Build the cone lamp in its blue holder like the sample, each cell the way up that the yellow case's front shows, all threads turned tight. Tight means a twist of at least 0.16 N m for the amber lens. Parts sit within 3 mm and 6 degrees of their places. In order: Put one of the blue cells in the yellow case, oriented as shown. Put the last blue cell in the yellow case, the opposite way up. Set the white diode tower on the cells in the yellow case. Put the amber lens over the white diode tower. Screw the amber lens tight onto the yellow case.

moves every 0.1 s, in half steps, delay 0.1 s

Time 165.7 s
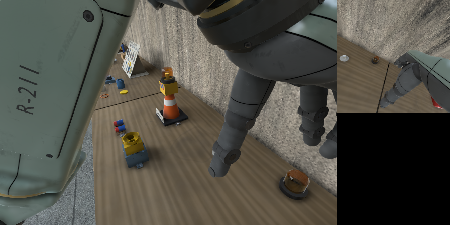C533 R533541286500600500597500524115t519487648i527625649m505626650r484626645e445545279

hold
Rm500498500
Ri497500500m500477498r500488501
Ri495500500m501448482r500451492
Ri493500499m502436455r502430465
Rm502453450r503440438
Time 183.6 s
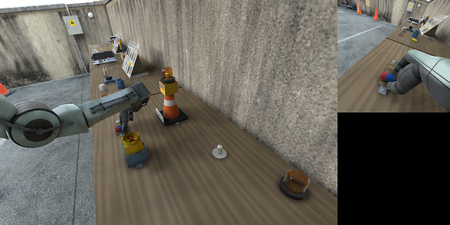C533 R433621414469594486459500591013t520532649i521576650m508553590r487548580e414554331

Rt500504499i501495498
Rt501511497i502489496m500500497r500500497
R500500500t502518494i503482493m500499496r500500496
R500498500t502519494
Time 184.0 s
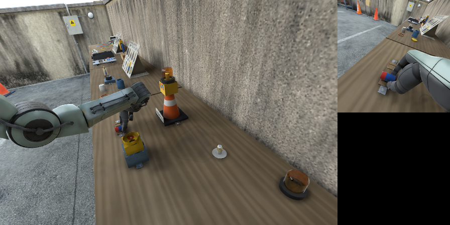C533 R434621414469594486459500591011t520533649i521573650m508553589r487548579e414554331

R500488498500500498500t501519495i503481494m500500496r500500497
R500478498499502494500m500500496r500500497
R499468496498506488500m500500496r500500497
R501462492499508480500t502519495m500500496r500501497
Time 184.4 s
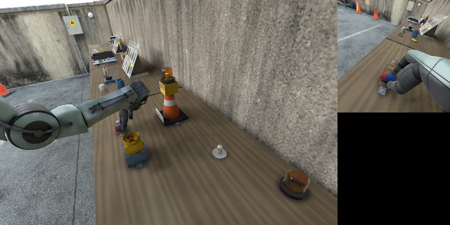C533 R434619414470594486460500592009t519534648i521573650m508552585r487549575e412556330

R502458488498510474500m500500496r500501497
R501458482498514472500
R505460479498514470500m500500497r500501497
R509462476498514470500
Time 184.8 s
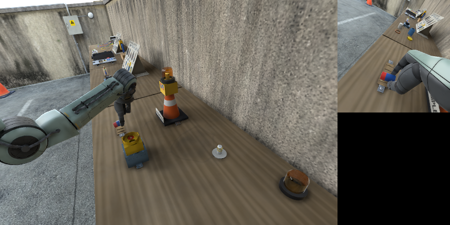C533 R435610411488598487469508595009t519534648i521573650m509552579r487550571e404562324

R508462475497514468500m500501498r500501498
R508466471497514468500
R509468468497514468500t503519494m500501498r500501499
R511470468497514468500
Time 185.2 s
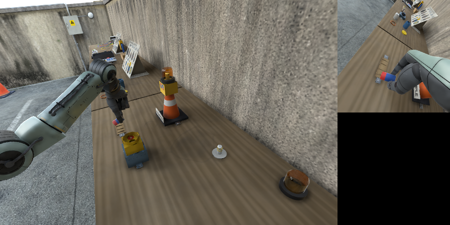C533 R438602405511598486483515597009t519534648i521573650m509553577r487551568e396567317

R513474468497514468500
R515476465495516468500
R513476466495516468500
R513478466497514468500
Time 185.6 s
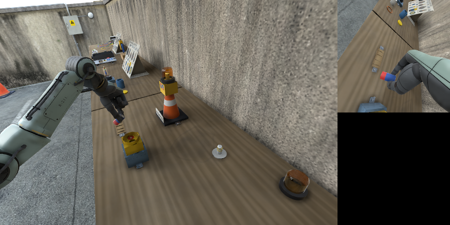C533 R442595397532593482499520598010t520535648i521573650m509554575r487551568e389570311

R515482463497514468500
R517484463497514468500
R517484463497514466500
R516486461497516466500
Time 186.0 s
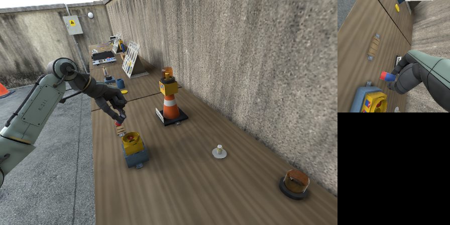C533 R446590389551582476515519597010t520535648i521573650m509554575r487551568e383573304

R516488461497516468500
R516490461497514468500
R518492461497514466500
R518492461497516468500
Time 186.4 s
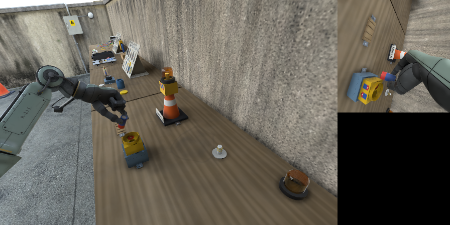C533 R450587380567567467531515594010t520535648i521573650m509554575r487551568e378574296

R520496461497516468500
R520500461497514468500
R519506463497514468500
R517510467498512470500
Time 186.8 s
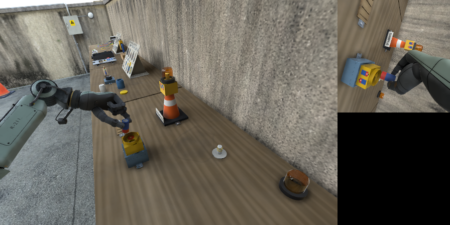C533 R455585370577548458545507589010t520535648i521573650m509554575r487551568e375575288

R511512478497508480500
R504512489498506488500
R501508496
R502504498
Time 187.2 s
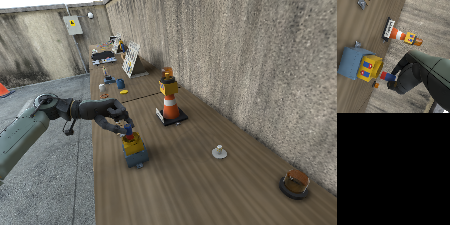C533 R458587365580535452552500586010t520535648i521573650m509554575r487551568e374575285

hold
R500500498
hold
hold
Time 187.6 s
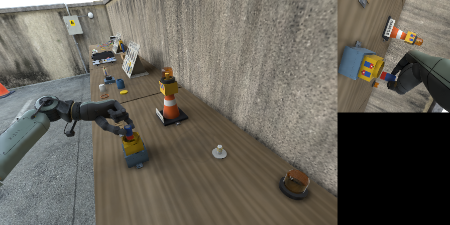C533 R458587365580534451552500586010t520535648i521573650m509554575r487551568e374575284

R502504500506500497500
R504508497511500494500
R504512497
R502514500
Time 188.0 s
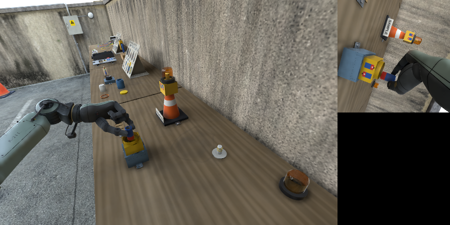C533 R459588364581535453552496585010t520535648i521573650m509554575r487551568e373575283

R500518500
R498518500
R498518500
R500518500
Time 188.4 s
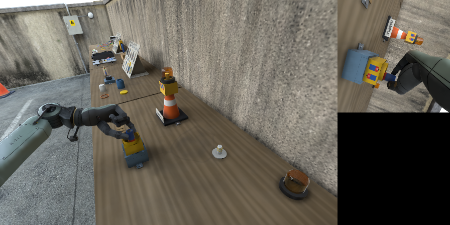C533 R459592364581535453552495585010t520535648i521573650m509554575r487551568e373575282

R500514500
R500512500502500500500
R500508500
R500504500
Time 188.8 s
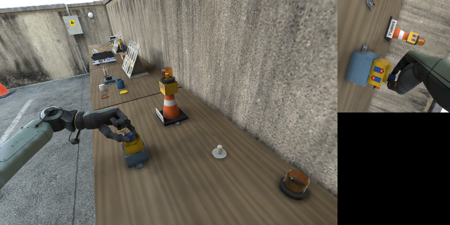C533 R459596365581535453552494585010t520535648i521573650m509554575r487551568e373575282

hold
Rt503518495i503481493
hold
hold
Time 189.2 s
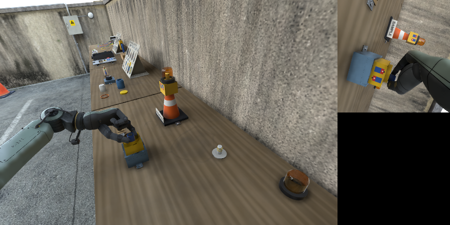C533 R459596365581535453552494585010t520534648i521573650m509554575r487551568e373575282

R500502500t501510498i501490497
Rt499500500i500501500
hold
R500498500t500500499i500501500
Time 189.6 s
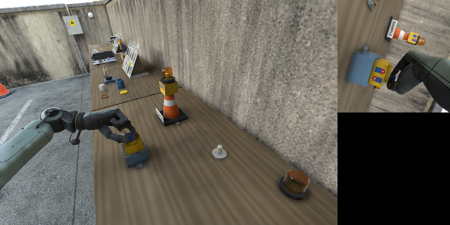C533 R459596365581535453552494585012t520533649i521574650m509554575r487551568e373575282

R500496498t500499500
R500492498i500501500
R504486499t500495500i499505500m500500501r500500501
R510482501t500492500i499510500m500500502r500498505
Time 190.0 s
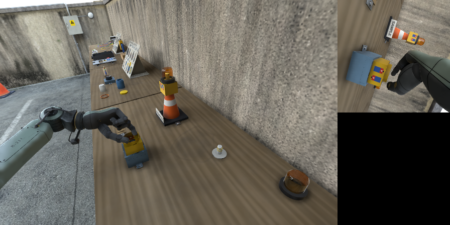C533 R459595364581535453552494585013t520532649i521575650m509554575r487551568e373575282

R527478502500500502500t500492500i499510500m500499508r500499506
R547474501501500504500t500496500r500499506
R569476502501500506500t500499500m499500507r500499506
R587484501503500508500t500501500m499500507r500499506
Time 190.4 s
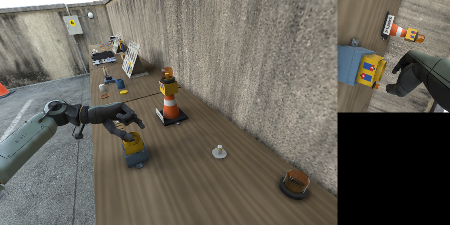C533 R465590365581536453552495585026t520524649i520586650m509553582r487550573e374575285

R598492504503500508500r500499504
R600498503503498508500
R600502503503498508500t500501500m500500502
R597508502503498508500
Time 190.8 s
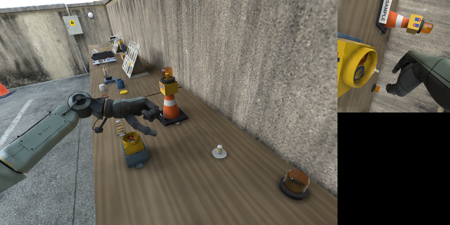C533 R489589365578543454552497585025t520525649i520587650m508552588r487549579e380574294

R597512502503498508500
R598516504503500508500
R598520504503500508500
R598526504503498508500
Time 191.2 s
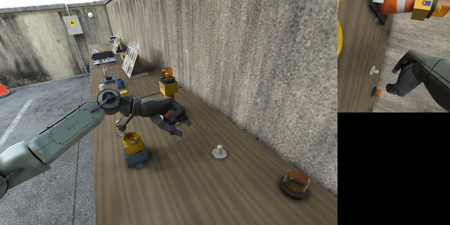C533 R510592366575548454553498585025t520526648i520587650m508552589r487549579e392572303

R593532502503498508500
R589538503505498507500
R581544502505498507500
R569548502503498508500
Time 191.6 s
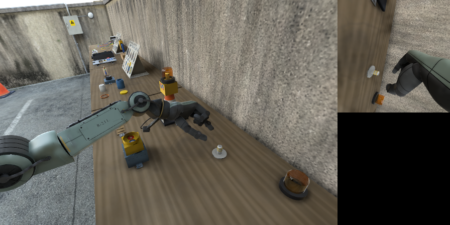C533 R531599366572553456553499585025t520526648i520587650m508552589r487549579e406566311

R549548503503498506500
R529542502503498504500
R512530502
R504518501
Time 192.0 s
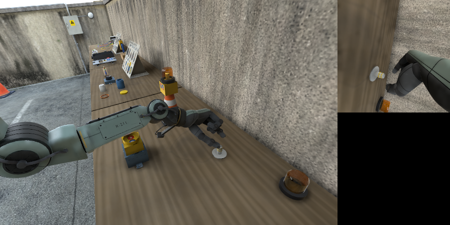C533 R541608366570556457552500585025t520526648i520587650m508552589r487549579e417560315

R500508502500500502500
R500504502
hold
hold
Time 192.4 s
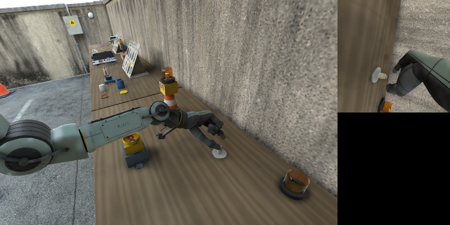C533 R541611367570557457552500585025t520526648i520587650m508552589r487549579e418559316

hold
R498510500502500500500t500503500i500495499
R500520500t500504500i500493499
R500524500t500504500i500494500
R500526500t499504500i500496500
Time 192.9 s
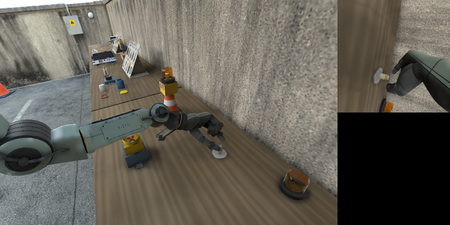C533 R541613367570557457552500585020t520528648i520583650m508552589r487549579e419559316

R500524500t499503500i500496500
R500518500t500504500i501495500
R500510500t500504500i500495500
R500506500t500504500i500495500
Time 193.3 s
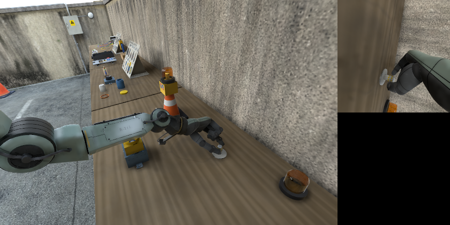C533 R541618367570557457552500585014t519532649i521578650m508552589r487549579e420558317

R500502500t500504500i500495500
Rt500504500i501495500
Rt500504500i501495500
Rt500499500i500499500
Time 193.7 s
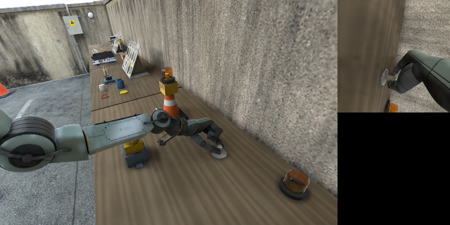C533 R541619367570557457552500585006t520537649i521572650m508552590r487549579e420558317

Rt500504499i500495498m500500499
R500496500t501509497i501491496m500500496r500500497
R498488500t501513496i502488496
R496478501m500500496r500500496
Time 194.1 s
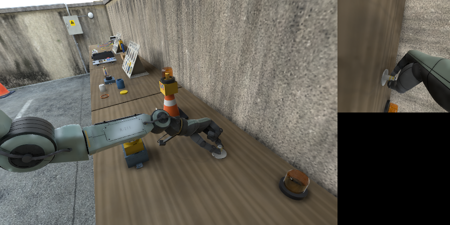C533 R541619367570557457552500585005t519537649i521570650m508552588r487549579e420558317

R486460500m500500496r500500497
R474444500m500500496r500500497
R456438501m500500496r500500497
R441438501500500500500m500500496r500501497
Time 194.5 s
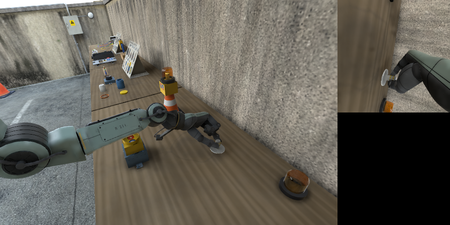C533 R539612367570557458552500585004t519538648i521570650m508553584r487549574e415561314

R429442498
R417446500t502511497m500500497r500501497
R409452499m500500497r500501497
R405458500
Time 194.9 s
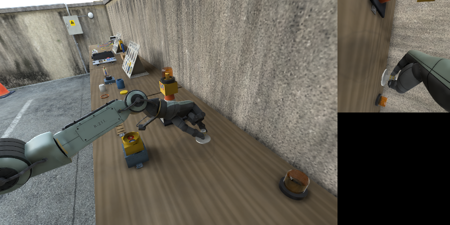C533 R522597367570558459551499586004t519538648i521570650m508553579r487550571e403568309

R401466500m500501498r500501498
R401470500
R399476501
R397480501
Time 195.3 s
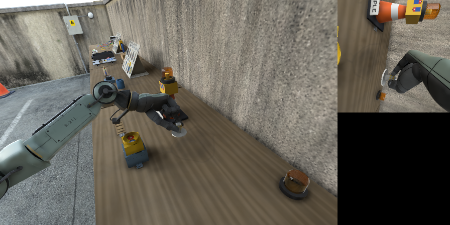C533 R503590367571558459551499586004t520538648i521570650m508553576r487551568e390572302

R397484501
R397490501
R399498501
R403504502
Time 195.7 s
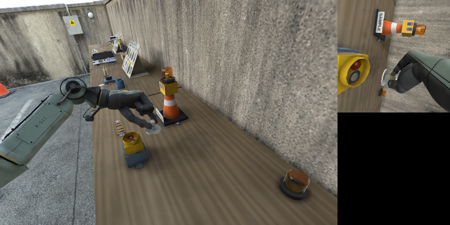C533 R477585368571557458551499586004t520538648i521570650m508554576r487551568e380574295

R421512502
R441518501
R464520499
R484518500
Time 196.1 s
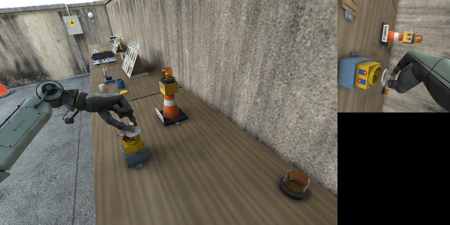C533 R461586368571557458551499586004t520538648i521570650m508554576r487551568e375575288

R496512501
hold
hold
R498504500504500499500
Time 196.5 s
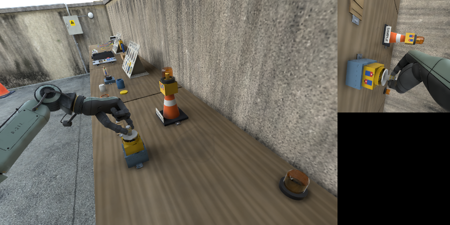C533 R457590368570557458552500585004t520538648i521570650m508554576r487551568e375575287

R500506498506500497500
R500510498504500497500
R500514500
R500516500
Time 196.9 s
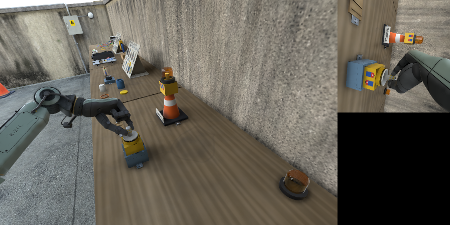C533 R457591368571558459552496585004t520538648i521570650m508554576r487551568e374575285

R500514500
R500510500
R500508498
R500506498
